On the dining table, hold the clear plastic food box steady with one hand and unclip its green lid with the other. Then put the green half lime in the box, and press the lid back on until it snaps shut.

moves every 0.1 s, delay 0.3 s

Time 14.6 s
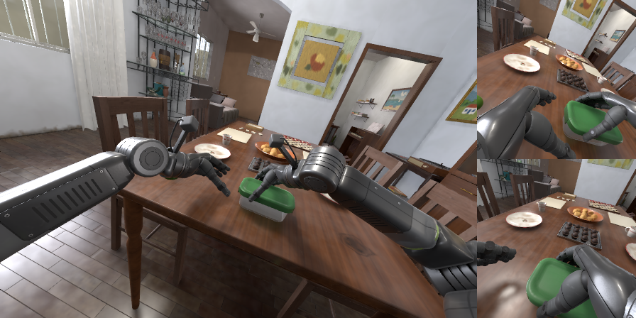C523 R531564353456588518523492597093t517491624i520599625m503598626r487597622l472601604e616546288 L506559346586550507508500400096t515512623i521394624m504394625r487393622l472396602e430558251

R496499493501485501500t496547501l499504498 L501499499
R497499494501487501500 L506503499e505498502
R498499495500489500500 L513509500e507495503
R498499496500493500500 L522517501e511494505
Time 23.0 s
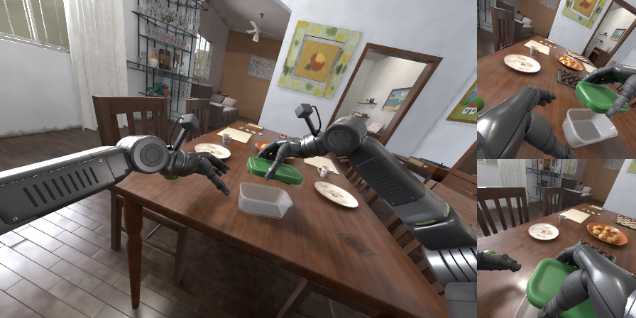C523 R533547359453588503492492599093t515489623i521597625m504597626r487597622l472602604e614542289 L505559347586551506508500400096t516512623i521395624m504394625r487393622l472395602e429548250

hold
Rl499500500
hold
hold
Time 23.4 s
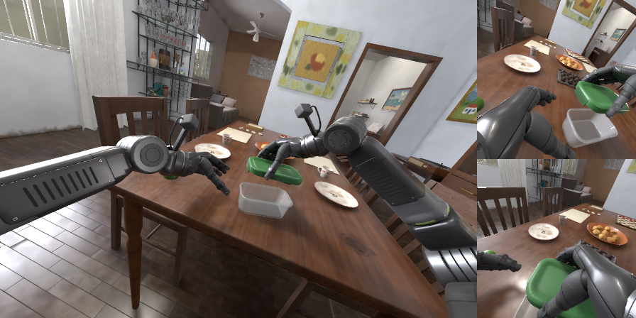C523 R533547359453588503492492599093t516489623i521597625m504597626r488596622l472599605e614542289 L505559347586551506508500400096t516512623i521395624m504394625r487393622l472395602e429548250

Rt499543503r500494501l500501499
hold
Ri500472500l500505497
hold
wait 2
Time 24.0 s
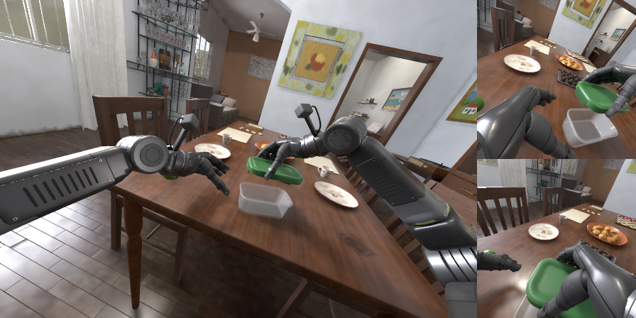C523 R533547359453588503492492599093t516489623i521597625m504597626r487596622l472600604e614542289 L505559347586551506508500400096t516512623i521395624m504394625r487393622l472395602e429548250

hold
L493496495
R499498499 L486493491
R493499502500501500500 L475488485
R485500506500502499500 L468484479
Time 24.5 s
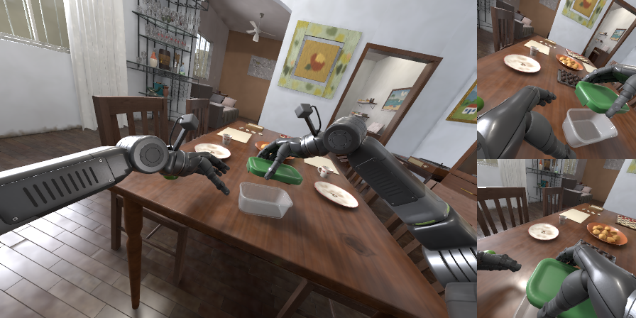C523 R533547359453588503492492599093t515489623i521597625m504597626r487596622l472605602e614542289 L505559347586551506508500400096t516512623i521395624m504394625r487393622l472395602e429548250

R474503513500503499500 L459482472500498500500e463490475
R466504518500505499500 L456482466500495501500
R459504522500506499500 L457484460500491502500
R455505524499506498500 L460487455499487503500
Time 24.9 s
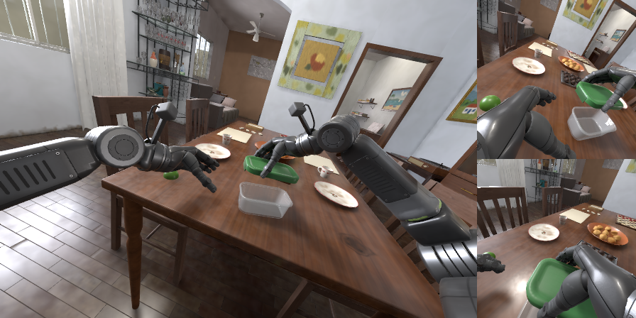C523 R529547361453588504494492600093t515489623i521597625m504597626r487596622l472605602e612541291 L495554341586551507508500400096t516512623i521395624m504394625r487393622l472395602e420547245

R453505525499506498500 L462488453499485503500e466463447
R453506525500507499500e448489519 L464488453499484503500e473462446
R455509524500507499500 L467490457499486503500e480472450
R458514523500506499500 L471491462499488503500
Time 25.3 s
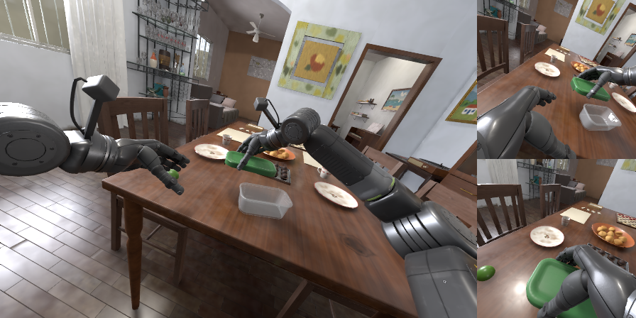C523 R512550371455589506501494600093t515489623i521597625m504597626r487596622l472605602e598537299 L478549326583553519523500403096t516512623i521395624m504394625r487393622l472395602e403537229

R471529516500504499500 L478494472499491502500
R485543508 L485496481499493502500
R496544503 L493497490
R500535500t498542503i500471500r501495500
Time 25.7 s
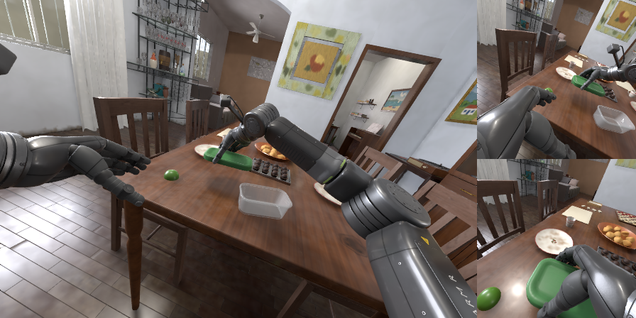C523 R495556381457590508509495599093t515489623i521597625m504597626r487596622l472605602e578534307 L464546310575556534541501409096t516512623i521395624m504394625r487393622l472395602e394525208

R501525499
R501518498t499532504i500478501m500490500r500496500
R500508498t500510503i500493501m500496500r500498500e500501500
Rt501500500i500501500m500501500r499500500
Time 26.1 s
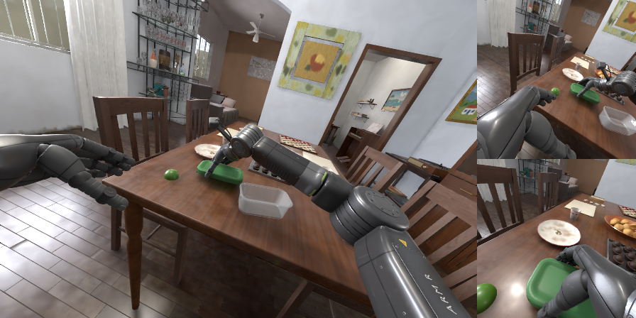C523 R493572383458590509510495599093t515489623i521597625m504597626r488597622l472605602e576540308 L461545307573557537545500411096t516512623i521395624m504394625r487393622l472395602e392524202

R500498499t501499499i500502500r500501500l500502499
Rt501499499i500502500m500502500r500502500l500503498
Ri500502500m500502500r500503501l500503498
Rt500494496i500504500m500508499r500508500l500505496
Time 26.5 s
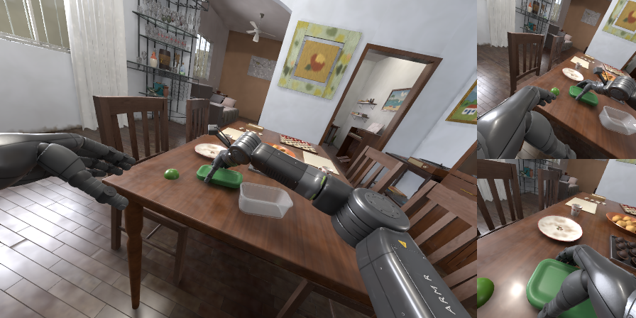C523 R493575382458590509510495599096t515486622i521598625m504598626r487597622l472605602e577541308 L462545307573557537545500411096t516512623i521395624m504394625r487393622l472395602e392524202

Rt500495497i500510497m500510498r500511498l500505496
Rt501497499m500509498l500503498
Rt500501501m500505498r500505498l500500501
Rt499503502r500502499l500498502
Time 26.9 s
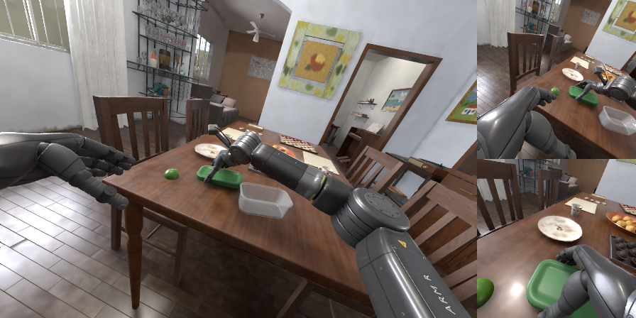C523 R493575382458590509510495599096t515483620i521603625m504603626r487603622l472610598e577541308 L462545307573557537545500411096t516512623i521395624m504394625r487393622l472395602e392524202

Rt500503501l500496503
Rl500499501
hold
R500497499
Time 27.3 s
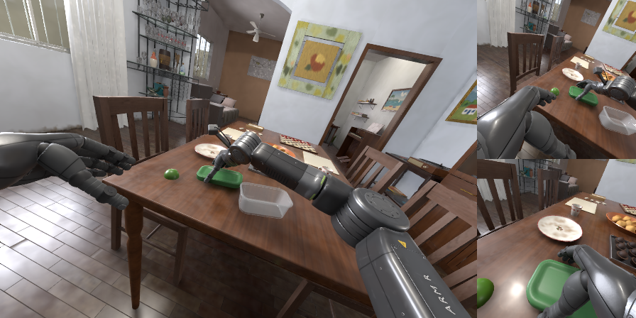C523 R493575382458590509510495599096t515482620i521610622m504610624r487610620l472610598e577541308 L462545307573557537545500411096t516512623i521395624m504394625r487393622l472395602e392524202

R500490499
R500482499
R500471499
R500465498
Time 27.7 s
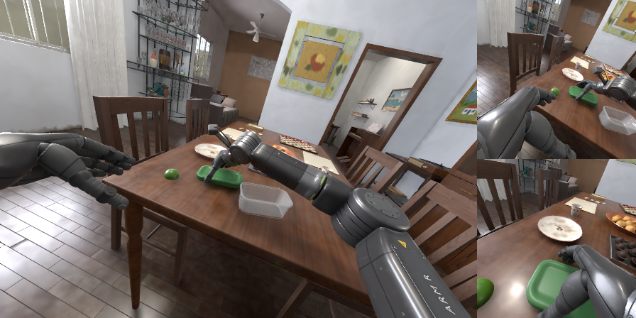C523 R493575382458590509510495599096t516484621i521610622m504610623r487611620l472609599e577541308 L462545307573557537545500411096t516512623i521395624m504394625r487393622l472395602e392524202

R500466499
R500474498
R500486499
hold
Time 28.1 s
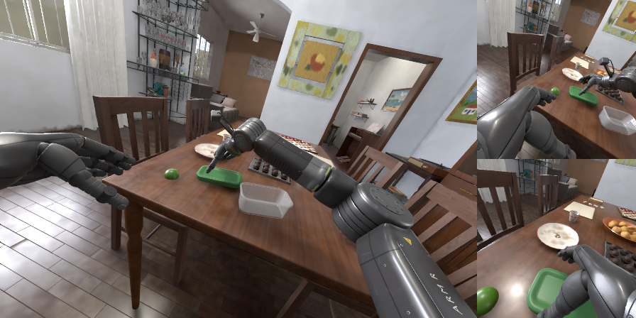C523 R493564382458590509510495599096t516484621i521610622m504610623r487611620l472609599e576538308 L462545307573557537545500411096t516512623i521395624m504394625r487393622l472395602e392524202

hold
hold
hold
hold
hold
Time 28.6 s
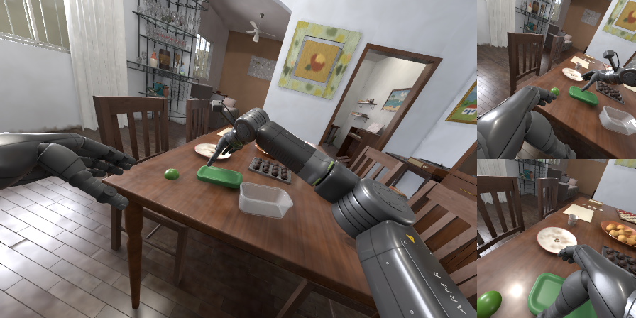C523 R493559382458590509510495599096t516484621i521610622m504610623r487611620l472609599e574536308 L462545307573557537545500411096t516512623i521395624m504394625r487393622l472395602e392524202

hold
hold
R500498499
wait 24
Rt499501501i501498501m501499500r500484502l500496502
Rt499502502i502497502m502498501r500452494l501471508
Rt500504502i502496502m502497502r502433465l506438493
Rm502497502r503449448l507437464
Rm501498501r502477458l505461456
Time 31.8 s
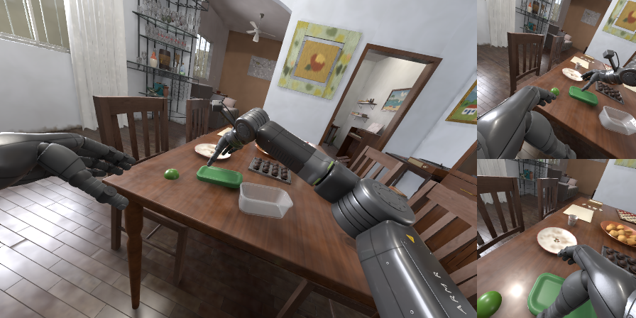C523 R493559382458590509510495599096t515484621i522609622m504610623r487601621l472606601e574536308 L462545307573557537545500411096t516512623i521395624m504394625r487393622l472395602e392524202

Rl501491469
Rl501500490
Rr500500498l501500498
Rr500501496l501499497
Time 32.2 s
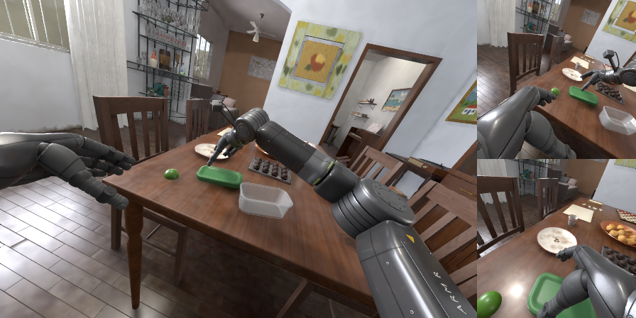C523 R493559382458590509510495599096t516488623i523606624m506607625r490540572l479538568e574536308 L462545307573557537545500411096t516512623i521395624m504394625r487393622l472395602e392524202

Rl500500498
Rt500509502i500493501m500496500l500500497
R496499497501498498500t500515502i500487501m500491500r500500499
R491499495501494496500t500517501i500485501m500488500
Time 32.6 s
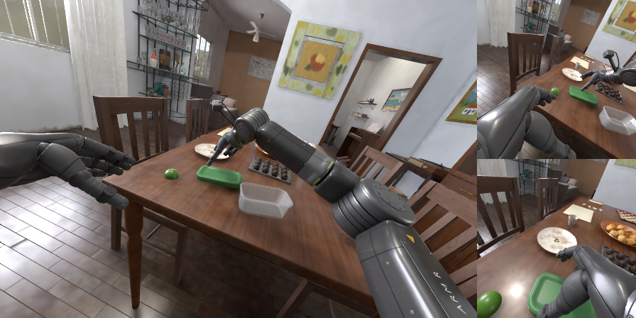C523 R493559382458590509510495599096t515488623i523606624m506607625r490540568l479538562e574536308 L462545307573557537545500411096t516512623i521395624m504394625r487393622l472395602e392524202

R483500492502489494500i500489500m500488500
R479501490502486492500t499503500i500495500m500489500e482495501
R473501487503483490500t499501500i500497500m500495500
R470500486503481489500t500502500i500499500m500501500
